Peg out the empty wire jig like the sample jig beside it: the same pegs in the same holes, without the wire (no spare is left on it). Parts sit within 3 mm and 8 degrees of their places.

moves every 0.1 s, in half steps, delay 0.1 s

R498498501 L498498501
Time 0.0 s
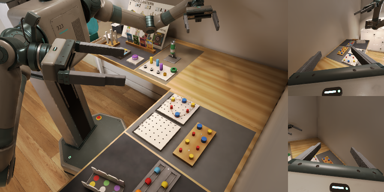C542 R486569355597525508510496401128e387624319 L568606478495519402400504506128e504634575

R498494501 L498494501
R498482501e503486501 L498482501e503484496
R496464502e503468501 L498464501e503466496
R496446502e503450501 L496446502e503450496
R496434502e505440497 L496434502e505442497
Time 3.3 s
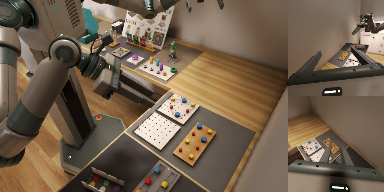C542 R503605357573568501500501400036e395613327 L568581478495519402400504506128e504609575

R531626504500508531500e548536536
R530620505500508530500e549534538
R524604503498506526500e543528534
R520586503498506522500
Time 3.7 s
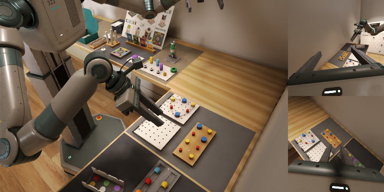C542 R509628358559581498495501400036e402619333 L568581478495519402400504506128e504609575

R513560502499504516500
R508540503501502511500
R502520499500502504500
hold
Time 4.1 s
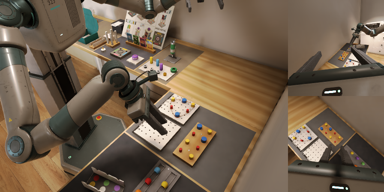C542 R512639358550586497493500400036e407621337 L568581478495519402400504506128e504609575

hold
R498498501500500500500
hold
hold
hold
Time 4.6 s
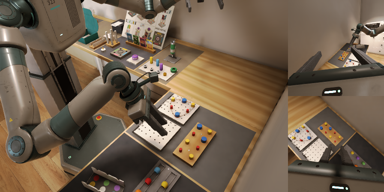C542 R512640358550587496493500400036e407622337 L568581478495519402400504506128e504609575

hold
R497496499
hold
R496494500
R496496500
hold
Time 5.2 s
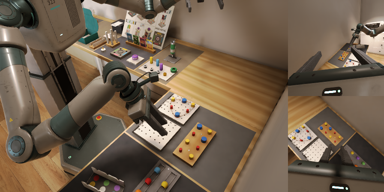C542 R512640358550587496493500400036e407622337 L568581478495519402400504506128e504609575

hold
R512512505500498500500
R531530511500494500500
R553552520500490500500
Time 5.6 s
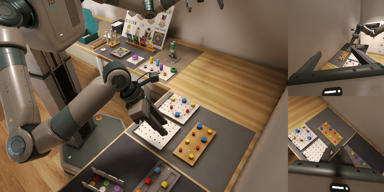C542 R513641359550587497493500400036e408622337 L568581478495519402400504506128e504609575

R569566525500488500500
R579578531499486498500
R582582532501486497500
R576586528501486497500
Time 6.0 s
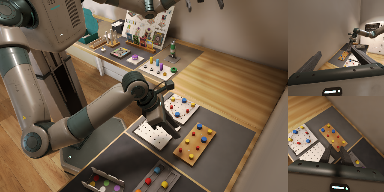C542 R526653363550587501501500400036e414625342 L568581478495519402400504506128e504609575

R562586524501488497500
R540578516499490498500
R520566508499494498500
R506550503499496498500
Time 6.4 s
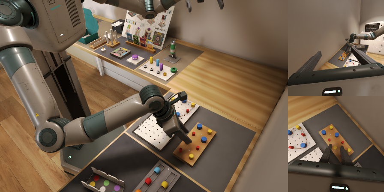C542 R536668367550587505508500400036e421628349 L568581478495519402400504506128e504609575

R500540500
R497524499
hold
hold
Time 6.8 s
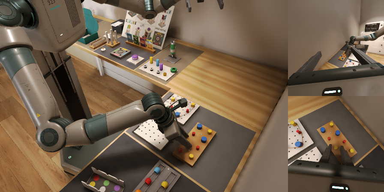C542 R537675367550586505510500400036e420630351 L568581478495519402400504506128e504609575

hold
R497496499500500500464
hold
hold
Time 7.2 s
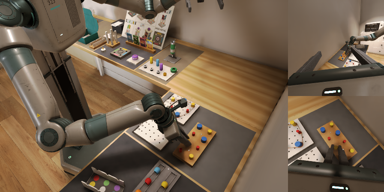C542 R537675368550586505510500400016e420630351 L568581478495519402400504506128e504609575

hold
R498496501
R498478501
R495460507
R483446524e506496499
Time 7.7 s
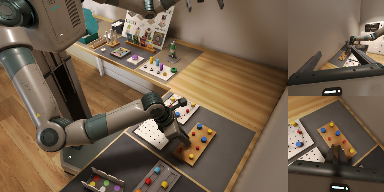C542 R537673368550586505510500400015e420630351 L568581478495519402400504506128e504609575

R469448545
R454464571
R446482587
R447502584
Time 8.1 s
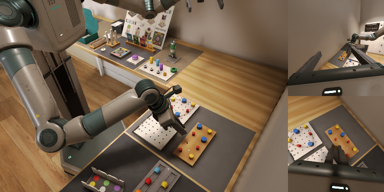C542 R532665376550586505510500400015e419631351 L568581478495519402400504506128e504609575

R457514570
R473522543
R484524522
R493522504
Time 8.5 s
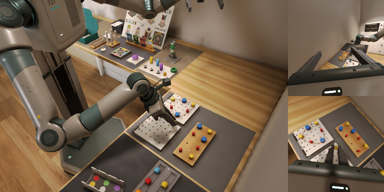C542 R525668388550586505510500400015e416635355 L568581478495519402400504506128e504609575

R497520499
R497514499
R497506499
hold
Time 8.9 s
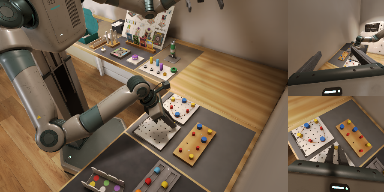C542 R525671388550586505510500400015e414637356 L568581478495519402400504506128e504609575

hold
R500502500
R500506500
R500512500
R497516499
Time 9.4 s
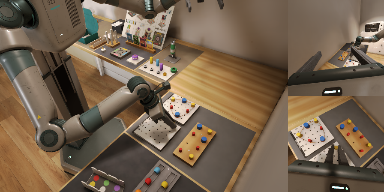C542 R525672388550586505510500400015e414637356 L568581478495519402400504506128e504609575

R497516499
R497514499
R498508501
R498504501
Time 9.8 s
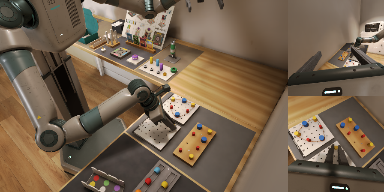C542 R525675388550586505510500400015e413638356 L568581478495519402400504506128e504609575

hold
hold
R497504499501500502520
hold
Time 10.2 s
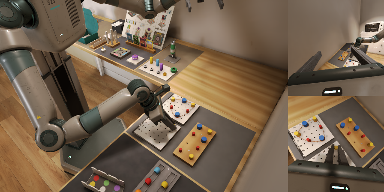C542 R525675388551586505510500400015e413638356 L568581478495519402400504506128e504609575

hold
hold
R498486501
R498466501499500498500
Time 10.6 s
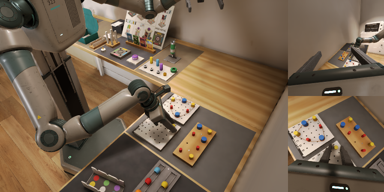C542 R525676388550587505510500400035e413638357 L568581478495519402400504506128e504609575

R512450498499498498500
R536448495499496498500
R566458493502494499500
R593474492500492500500
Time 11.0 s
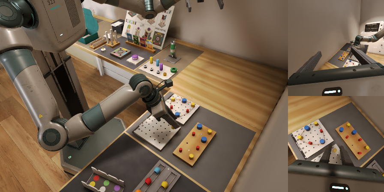C542 R529668388550586505511499401035e417635356 L568581478495519402400504506128e504609575

R606490492500490500500
R608504491500490500500e589468537
R588518492500492500500
R558528495
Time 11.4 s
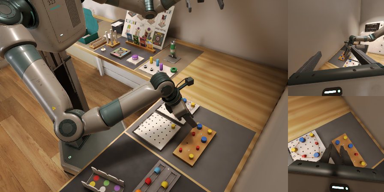C542 R547667387549587509517500401035e432629359 L568581478495519402400504506128e504609575

R528534497
R506538499
R499530498
hold
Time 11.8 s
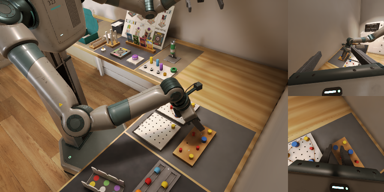C542 R553673386549587509518500402035e437628363 L568581478495519402400504506128e504609575

R497504499
hold
hold
hold
